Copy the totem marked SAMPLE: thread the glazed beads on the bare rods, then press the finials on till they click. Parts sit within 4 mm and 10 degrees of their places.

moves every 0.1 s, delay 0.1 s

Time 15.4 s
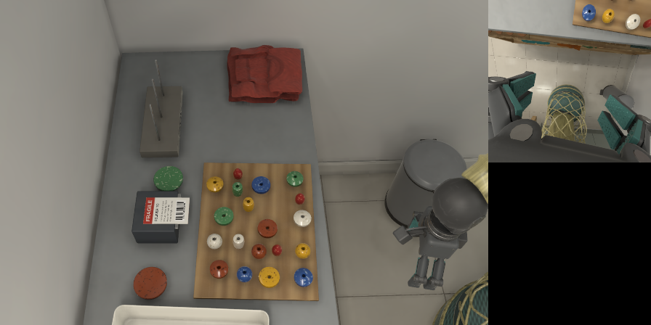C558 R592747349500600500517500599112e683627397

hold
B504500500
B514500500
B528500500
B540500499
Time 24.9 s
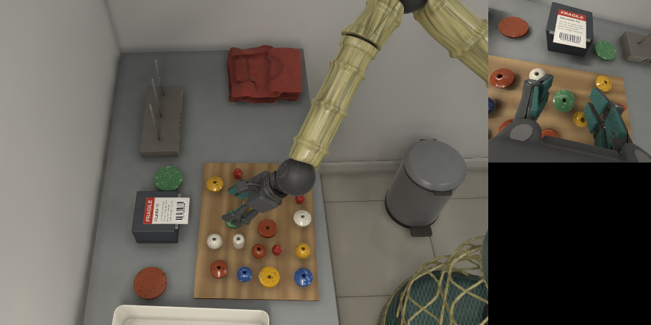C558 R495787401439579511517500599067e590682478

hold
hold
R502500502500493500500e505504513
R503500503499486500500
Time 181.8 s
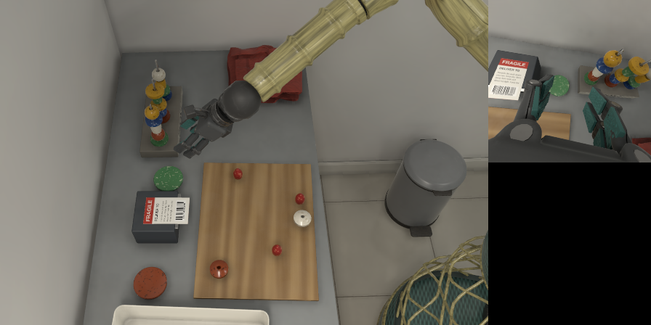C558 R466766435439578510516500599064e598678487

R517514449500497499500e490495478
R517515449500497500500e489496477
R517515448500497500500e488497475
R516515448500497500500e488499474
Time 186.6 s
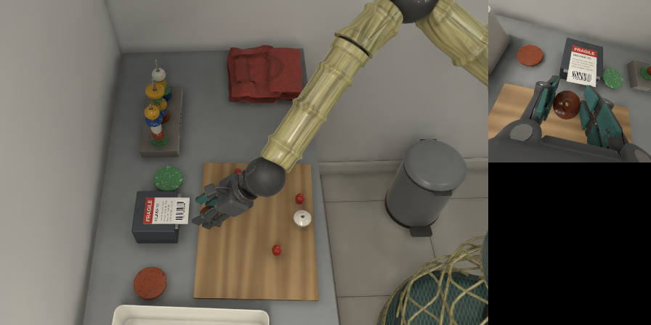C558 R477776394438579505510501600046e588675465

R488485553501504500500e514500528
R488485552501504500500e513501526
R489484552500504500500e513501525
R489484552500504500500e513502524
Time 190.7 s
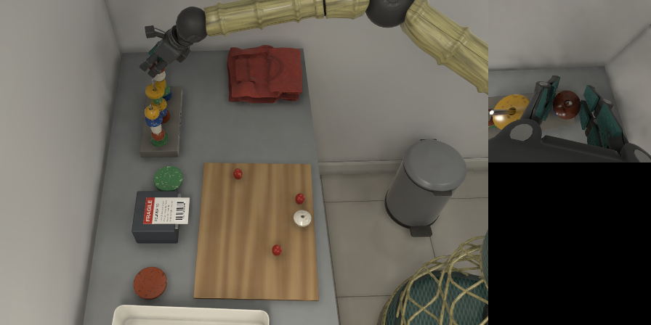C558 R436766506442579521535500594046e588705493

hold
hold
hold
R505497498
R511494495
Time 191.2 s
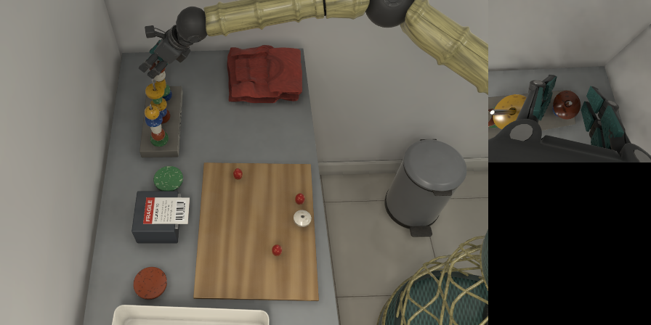C558 R436766506442579521535500594057e588705493

R523489489e519480516
R533487483500501499500e526473519
R540487477500503499500e528466515
R542491470500505500508e526464509
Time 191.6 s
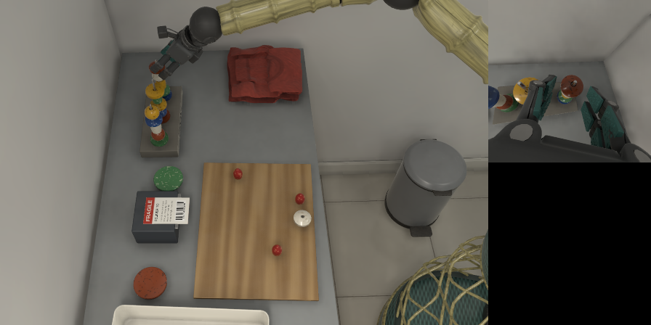C558 R447761501442578522536500593057e596696499

R540496464500506499500e522467502
R538500462500507499500e516471496
R537504461500507499500e512474493
R536506461500508499500e509476490
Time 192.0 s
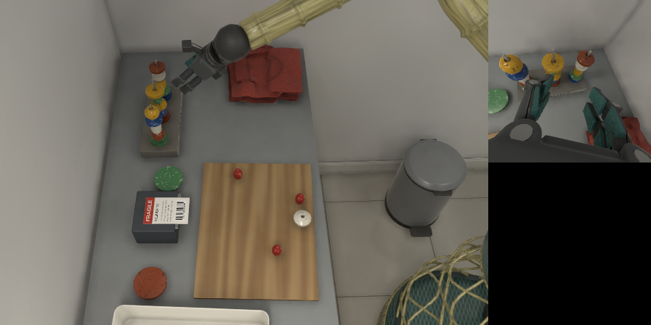C558 R464760485444578528545500590065e606682501

R535507461500508499500e505479487
R535509459500508499500e502481485
R535510460499509499500e500482483
R535511461499510498500e498484481
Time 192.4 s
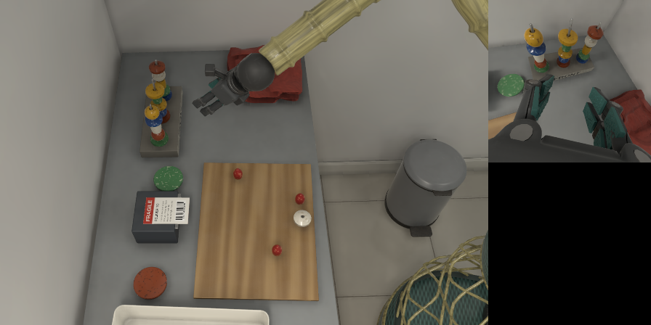C558 R480764468447578534555501584065e609672496

R535511460500510498500e496486479
R534512460500509499500e494487477
R534512460500509499500e493488476
R535513460500510499500e491489475
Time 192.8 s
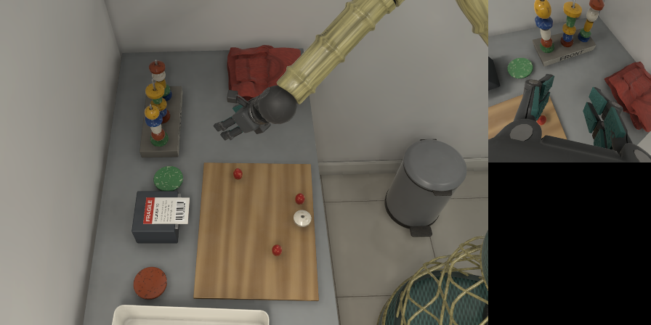C558 R495769451453578540566501575065e608665487

R535514460500510499500e489491474
R534514460500509499500e489492472
R534514460500509499500e489494471
R535514460500509499500e488495470
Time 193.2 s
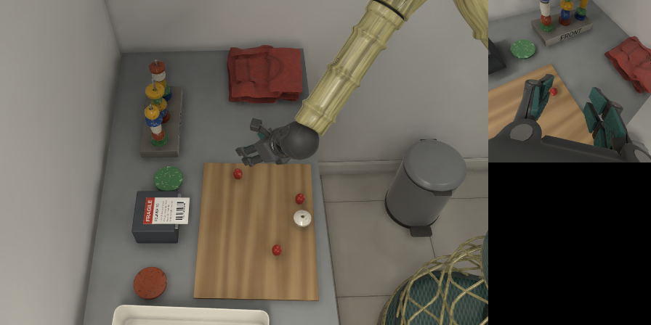C558 R510774434459579546576501565065e604660476

R534514461500508499500e488496469
R534514461500508500500e488498469
R533513462500507500500e488499470
R531513464500506499500e488500471
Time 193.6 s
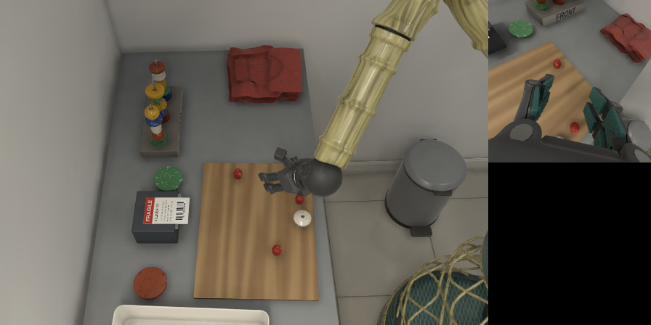C558 R525780417465578551583501556065e600658463

R527511468500505499500e489501473
R524510472500504499500e491501476
R520508477500503499500e493501480
R517507481500503499500e495502484
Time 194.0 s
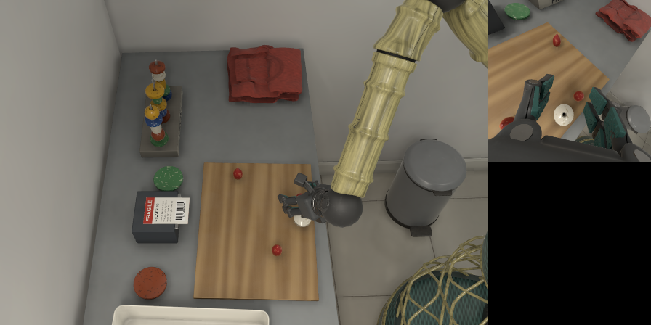C558 R536785403469579553587501550065e595658451

R512505486e497501489
R508503490e498500493
R505501494e499500497
R503501497
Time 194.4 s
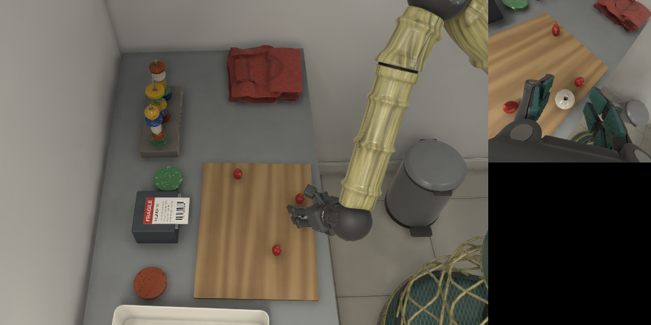C558 R541787398470579554588500548065e594659445

hold
hold
hold
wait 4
R498507503
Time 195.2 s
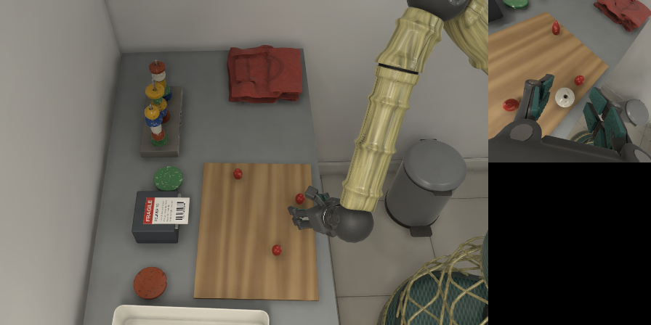C558 R541787397470579554588500548065e593659445

R496516505
R494524508e488514500
R495528508e486517502
R496523507
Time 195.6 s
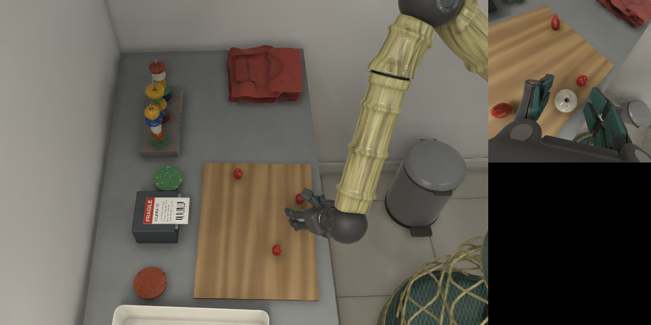C558 R539795400471579554588500548065e590662445

R498515505
R499506502
hold
hold
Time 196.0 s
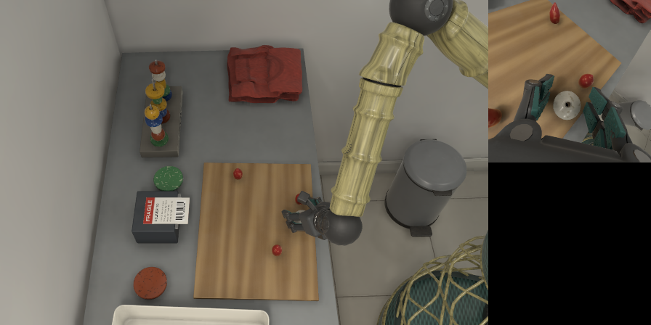C558 R538801402470579554588500548065e587667444

R501500500500500500475
hold
R500500500
hold
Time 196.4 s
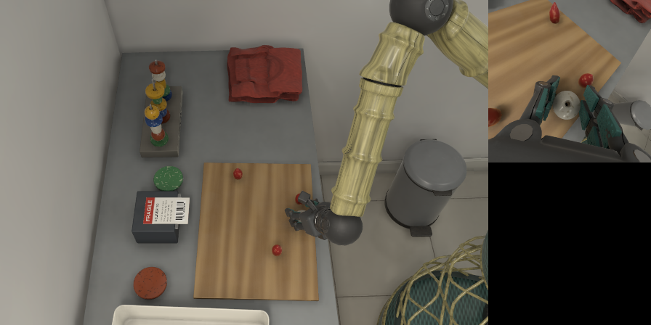C558 R538801402470579554588500548046e587667444

hold
R500500500500500500493
R500500500500500501504
hold
R500500500500500500500
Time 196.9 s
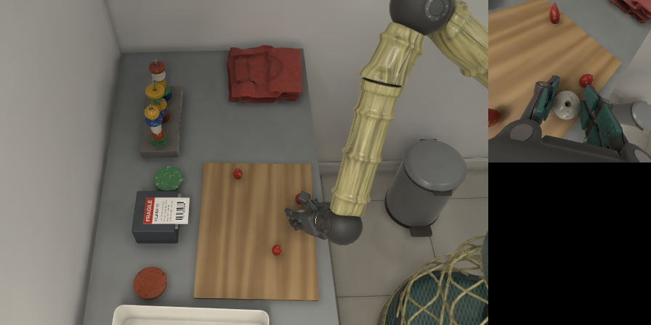C558 R538801402470579554588501548046e587666444

hold
hold
R500494500
R499487500
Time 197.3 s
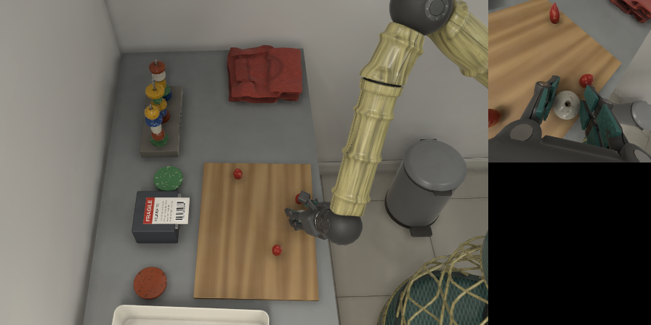C558 R538801402470579554588500548046e587666444

R496473503e513487512
R490461508500499500500e519482519
R481459516500496500500e521482524
R472463523500494500500e519486527
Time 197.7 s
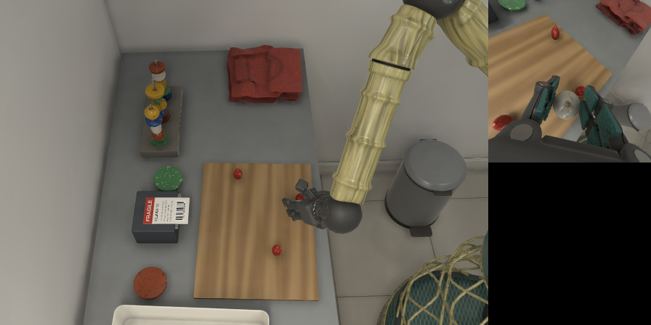C558 R535787405469579553587500549046e593661449

R465470527500493500500e516493528
R462475530500492500500e514497528
R460479532500491501500e511501528
R460480532500491501500e509503527
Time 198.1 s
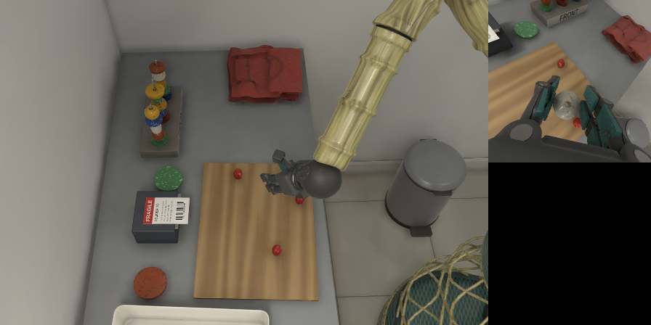C558 R518774419463579549580500560046e601658464

R460482532500490501500e508506526
R459483532500489501500e507508525
R459485532500489501500e506509524
R459485533500489501500e504511523
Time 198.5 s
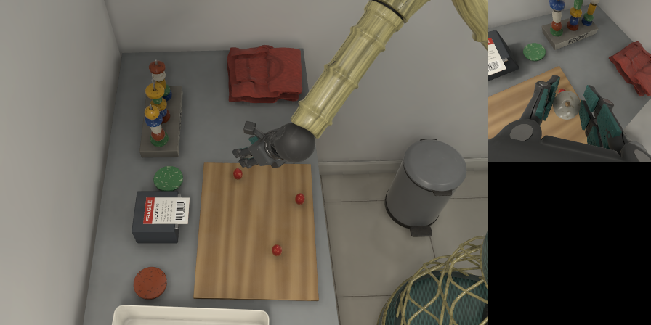C558 R502767431457579543571500570046e603660473

R459486533500489501500e503513523
R458486533500488501500e501514521
R458487532500488501500e499515519
R459487532500489501500e498517518
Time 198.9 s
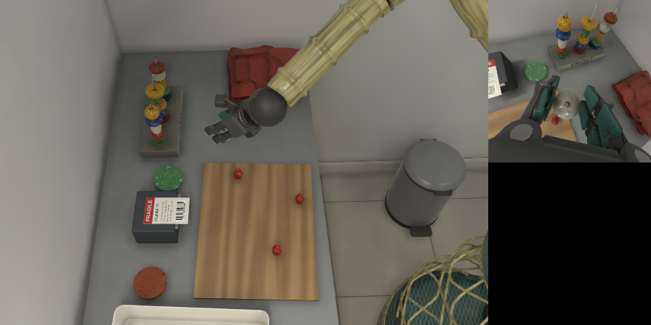C558 R484761446450579536558500581046e605665483

R459488532500489501500e496519516
R458487533500489501500e494521514
R458487532500490501500e492522511
R459488532500491501500e489523508
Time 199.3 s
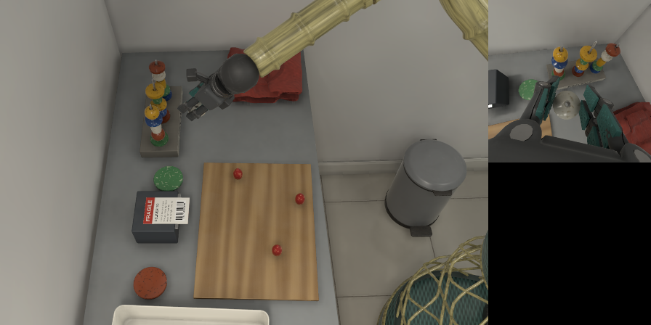C558 R466756461445579527545500589046e603673490

R460488531500491501500e488524506
R461488529500492501500e486524502
R465489526500493502500e485523500
R469491522501495502500e486521497
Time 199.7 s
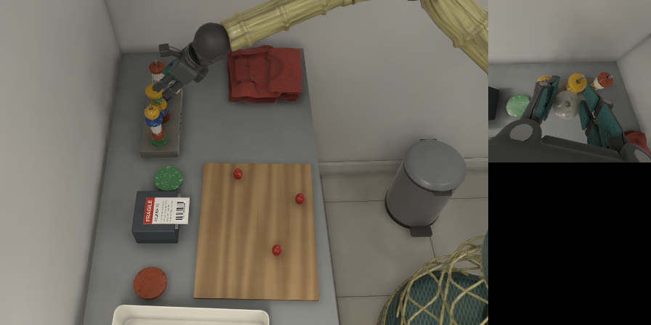C558 R449751475443580520533501594046e598684492

R475493518501496501500
R479493514500497501500
R484495510
R490496507
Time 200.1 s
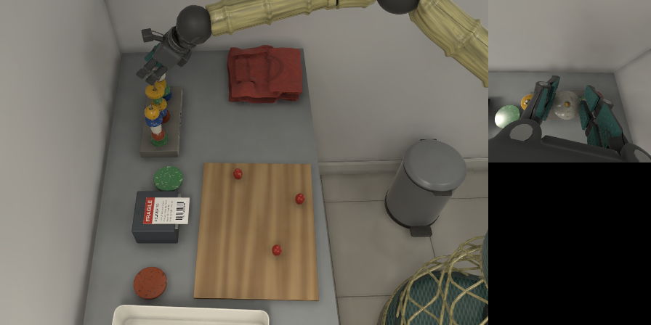C558 R439747484441579517528501596046e592692490

R494497503
R497498500
hold
R500500500
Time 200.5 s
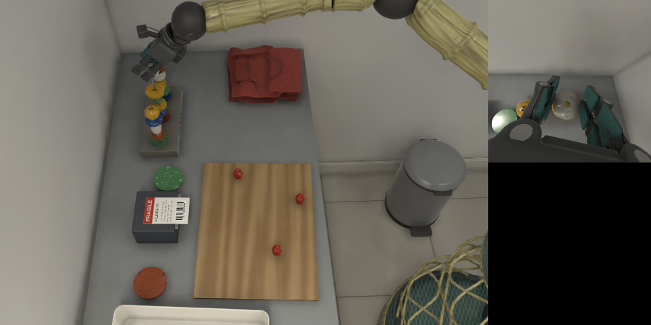C558 R436747485441579517528501596046e589694488

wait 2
R500499499
hold
R500503499
R500511499
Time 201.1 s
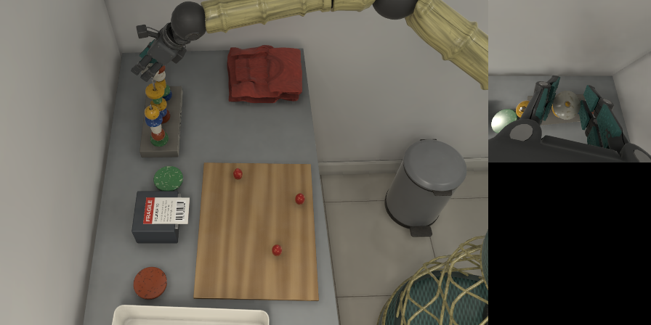C558 R436747485441579517528501596046e589694488

R500515499
R500513500
R501513500
R501519499e498509504
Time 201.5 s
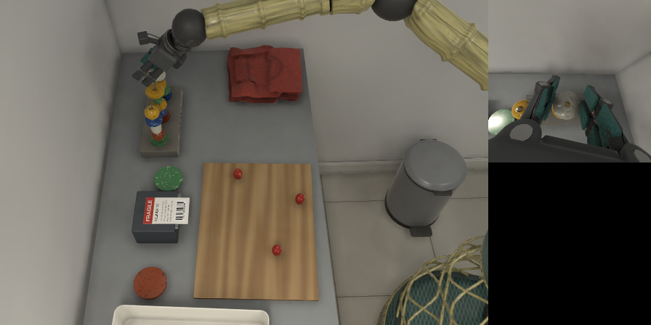C558 R436752485441579517528501596046e589696489

R499524499e498511504
R500520500e498508503
R500512500
hold
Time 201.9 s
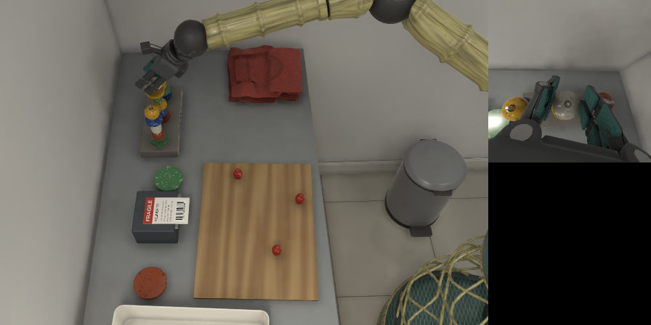C558 R436761485441579517528501596046e588699490

R500500499
hold
hold
R500499499500500500511
hold
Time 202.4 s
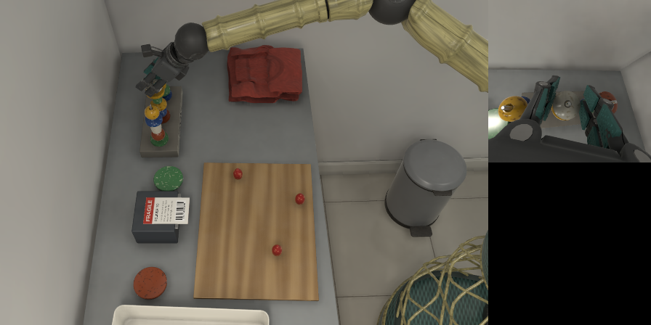C558 R436762485440579517528501596046e588700490

hold
hold
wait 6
R506497498
R513494495
